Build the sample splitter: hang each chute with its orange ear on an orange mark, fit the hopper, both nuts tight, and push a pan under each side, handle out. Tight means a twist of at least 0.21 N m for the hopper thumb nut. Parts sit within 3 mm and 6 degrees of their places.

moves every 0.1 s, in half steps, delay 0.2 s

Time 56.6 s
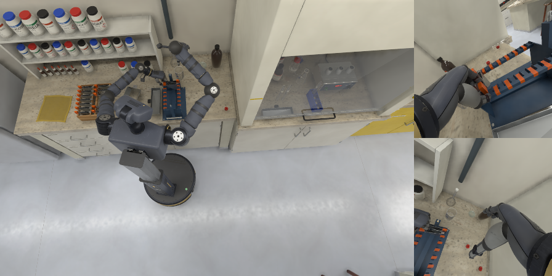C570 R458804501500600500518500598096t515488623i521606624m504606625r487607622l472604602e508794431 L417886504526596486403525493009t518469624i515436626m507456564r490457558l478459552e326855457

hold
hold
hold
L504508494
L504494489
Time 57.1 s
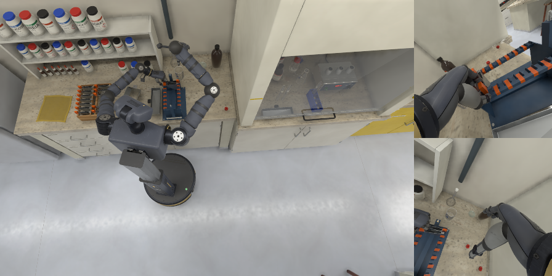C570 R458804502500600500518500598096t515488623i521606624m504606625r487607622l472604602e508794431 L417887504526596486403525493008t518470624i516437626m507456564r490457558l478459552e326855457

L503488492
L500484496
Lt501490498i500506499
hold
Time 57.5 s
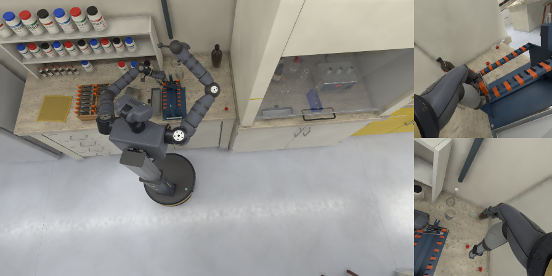C570 R458805503500600500518500598096t515488623i521606624m504606625r487607622l472604602e508794431 L417885503526596485403525494008t516470624i516439625m507456564r490457558l478459552e325855457

L500500500
Lt501494499i501508498
hold
hold
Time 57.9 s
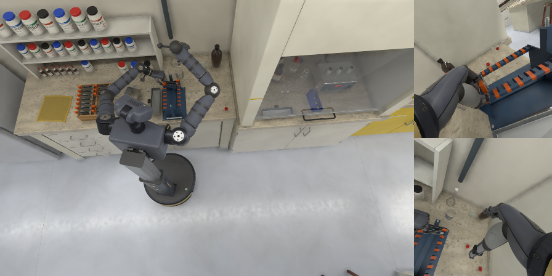C570 R458805502500600500518500598096t515488623i521606624m504606625r487607622l472604602e508794431 L417884502526595485403525494006t516468624i515438626m507456564r490457558l478459552e325854457

hold
Lt502495499i501504499m499500501
Lt501496499m499500502r500501501l500501501
Lr500501502l500501502
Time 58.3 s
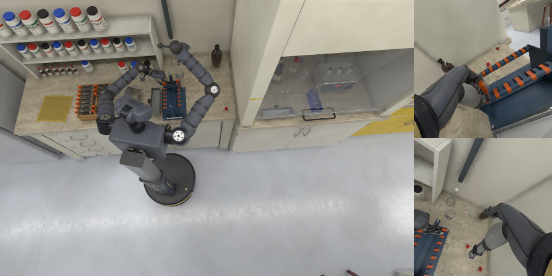C570 R458805502500600500518500598096t515488623i521606624m504606625r487607622l472604602e508794431 L417884502526596485403525494006t516469624i515439626m507456564r490457558l478459552e325854457

Li500504499m500500502
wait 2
L499500503501502502500
L500500504502504504500
L501498506501504506500
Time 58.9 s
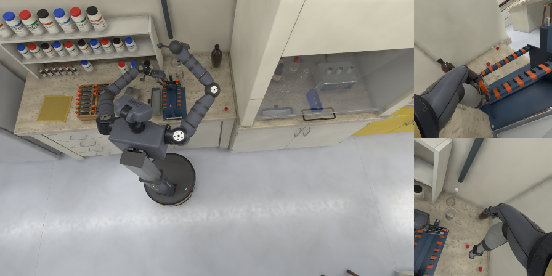C570 R458805502500600500518500598096t515488623i521606624m504606625r487607622l472604602e508794431 L417884502526596485403525494007t517469624i515439626m506456567r490458560l478460554e325854457

L500498509501506506500
L500498509501506506500
L502500508503506507500
L501500506503506507500
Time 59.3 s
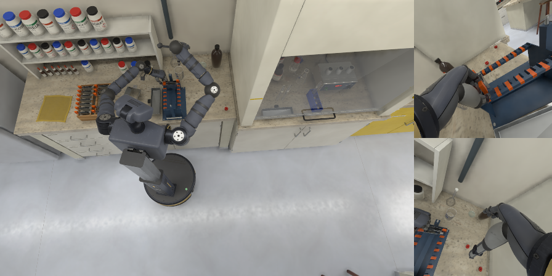C570 R458805502500600500518500598096t515488623i521606624m504606625r487607622l472604602e508794431 L417884504522596485402522497007t517469624i515439626m506456567r490458560l478460554e327852459

L501500506502504505500
hold
hold
hold
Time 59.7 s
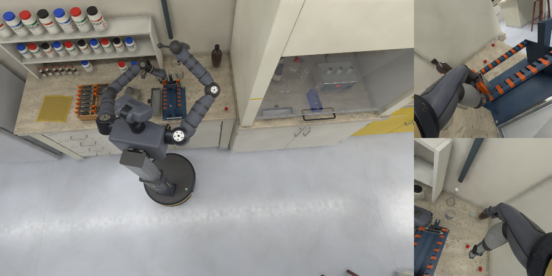C570 R458805502500600500518500598096t515488623i521606624m504606625r487607622l472604602e508794431 L417884505517598486401517502007t517469624i515439626m506456567r490458560l478460554e330850460

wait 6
L500502500
L500506500
L502508499
L502510499
L502510499
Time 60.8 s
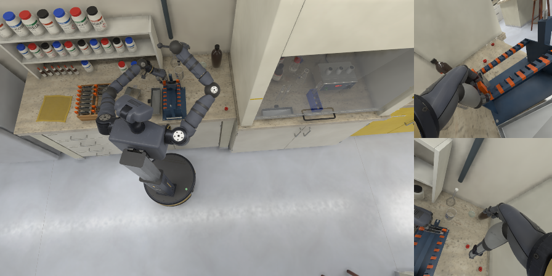C570 R458805502500600500518500598096t515488623i521606624m504606625r487607622l472604602e508794431 L417885506517598486401517502006t517469624i515439626m506456567r490458560l478460554e330851460

L500508500
hold
hold
hold
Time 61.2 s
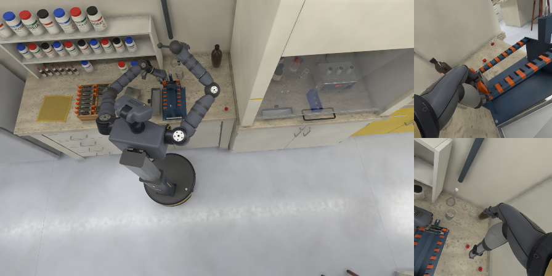C570 R458805502500600500518500598096t515488623i521606624m504606625r487607622l472604602e508794431 L417886505517598486401517502006t517469624i515439626m506456567r490458560l478460554e330851460

Li500505499m500500501r500500501
Lt502495498i501505498
Lt502494498i501506498m500500499r500500499
Lt502493498i501507498l501500499
Lt501494499i500505499m500500498
Lt502494499i501506499r500499499l500499499
Li501506498m500500499r500499499
Lt502495499i501505499
Lt500498500i500502500r500501500l500501500
L500500500t500501500i500499500
Lt500502500i500498500m500500501
Lt500504500i499497500
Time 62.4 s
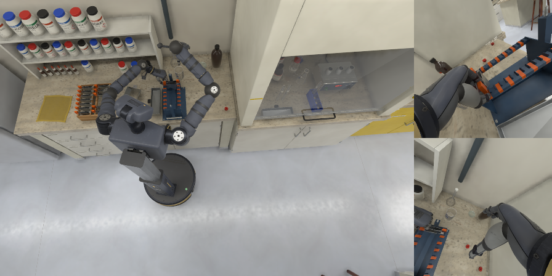C570 R458805502500600500518500598096t515488623i521606624m504606625r487607622l472604602e508794431 L417886506517598486401517502006t517468624i516438626m506456565r490458558l478459553e330851460

Lt500505500i499496500
Lt499512500i499490499m500501503r500500503l501500502
Lt498513500i500489499m500502504r500500504
Lt499505500i500490499m500501504l501501505
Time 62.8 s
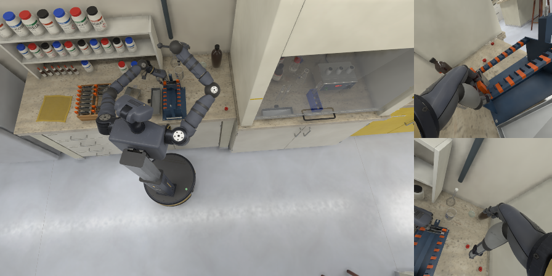C570 R458805502500600500518500598096t515488623i521606624m504606625r487607622l472604602e508794431 L417886506516598486401517502010t517470624i515435626m506456566r490459559l478460553e330851460

Lt499500500i500493499m500499505r499500503l500501504
L500502500i500496500l500501504
L500504500i500498500r500500502l500500502
L500506500i500500501
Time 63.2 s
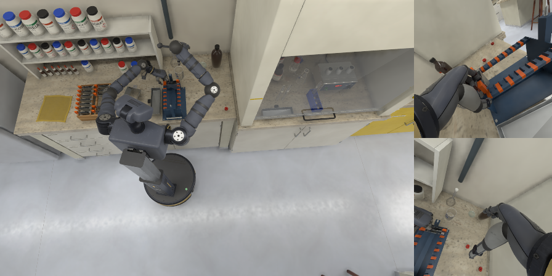C570 R458805502500600500518500598096t515488623i521606624m504606625r487607622l472604602e508794431 L417886506516598486401517502025t515480624i515424624m506457572r490459563l479461558e330851460

L502506499i500502501r500501501
Li500502501r500501501
Li500503500
hold
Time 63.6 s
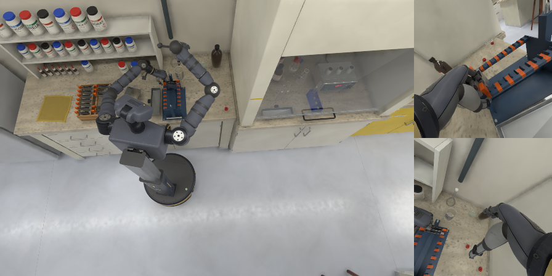C570 R458805502500600500518500598096t515488623i521606624m504606625r487607622l472604602e508794431 L417888506516598486401517501024t515479624i515424625m506456574r490459565l479461559e331852460

Li500502500
Li500502500
hold
Li499502500
hold
